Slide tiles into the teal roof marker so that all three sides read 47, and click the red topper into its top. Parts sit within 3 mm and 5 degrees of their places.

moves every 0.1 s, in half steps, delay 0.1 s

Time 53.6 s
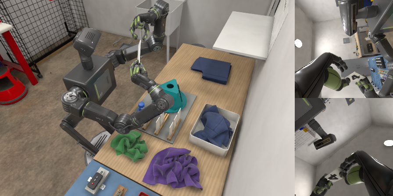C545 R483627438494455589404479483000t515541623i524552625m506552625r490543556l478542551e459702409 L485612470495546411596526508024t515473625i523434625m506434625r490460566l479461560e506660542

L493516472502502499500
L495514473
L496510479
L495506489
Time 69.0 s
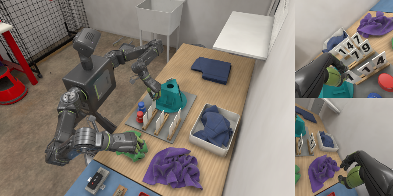C545 R478671353525596508592473527021t515529624i523565625m506565625r490540566l478540559e395684357 L500708466500600502415499553000t515460624i524448626m506448624r490460560l479460554e507667550

L503402532509520500500m498520487r500499497l500499498e482454527
L503406541509520500500e482464531
L506414553509522500500e480474541
L510430569509522500500
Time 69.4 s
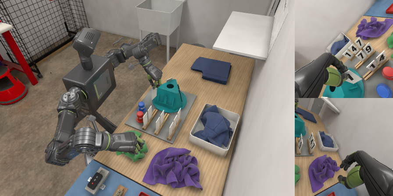C545 R478671353525596508592473527021t515529624i523565625m506565625r490540566l478540559e394684357 L501688473501600509424495565000t515460624i524448626m506448624r490459557l479459552e503658557

L512448586508522498500r500499499l500499499
L518474594510522497500
L522498592510524497500
L525524568510524497500r499498499
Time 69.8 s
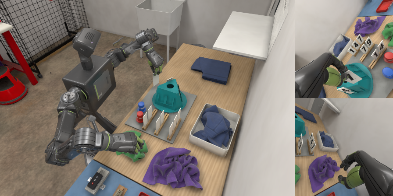C545 R478671354525596507592473527021t515529624i523565625m506565625r490540566l478540559e395684357 L505679491504599514436492576000t515460624i524448626m506448624r490458556l478458551e498662573

L529546535510522497500
L528552506510518497500
L519542493506512499500
L510526493504506498500
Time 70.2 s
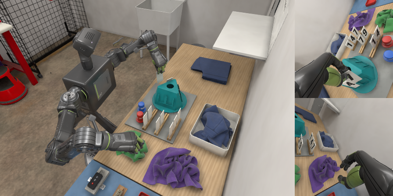C545 R478671354525596507593474527021t515529624i523565625m506565625r490540566l478540559e395684357 L511688497508598520448487584000t515460624i524448626m506448624r490457556l478458551e497669577

hold
L498500501
R497496504
hold
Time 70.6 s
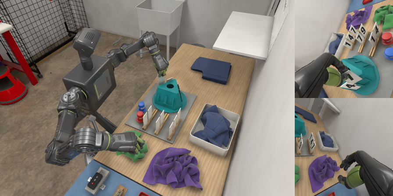C545 R478671354525596507592473527021t515529624i523565625m506565625r490540566l478540559e395684357 L511690496509597521449487585000t515460624i524448626m506448624r490457556l478458551e497669577

L500502500501498502500
L504508498503498505500
L505512497503498505500
L504514496503498505500
